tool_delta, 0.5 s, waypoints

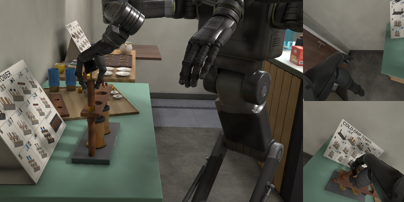R -167 273 953, 0 100 -1, -99 0 12, 17, tips 12 30 124, 22 63 125, 6 60 125, -10 43 56, -22 41 51. L 121 184 752, 0 100 0, 69 0 72, 96, tips 15 12 123, 21 -106 124, 4 -106 125, -13 -107 122, -28 -104 102. Base. Camera 528, 1 31 95, 100 -4 0

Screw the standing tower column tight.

R500499500501499400508t501497500i500503500m500504500r499500500l500500500 L500500500500500500500 B500500500
